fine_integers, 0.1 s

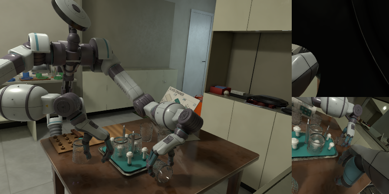R 729 -57 104, -1 -2 -100, 58 82 -2, 44, tips 22 26 153, 33 90 155, 9 90 155. L 856 188 46, -2 -1 -100, 3 100 -1, 70, tips 22 -12 153, 33 -101 155, 9 -103 155. Base. Camera 1494 -330 572, -81 53 -24, 53 85 7
72855,-5689,10372,-9515,-29888,323,4405,2157,2565,15308,3348,8993,15493,851,9028,15468,85577,18842,4578,-411,-31250,150,7008,2167,-1156,15330,3340,-10118,15451,882,-10290,15452,0,0,0

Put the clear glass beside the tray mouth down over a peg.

72845,-5677,10472,-9492,-29820,246,4524,2157,2465,15308,3348,9093,15493,951,9128,15468,85578,18841,4778,-409,-31250,152,5539,2257,-3556,15058,3254,-8872,15346,828,-8959,15240,17,3,1
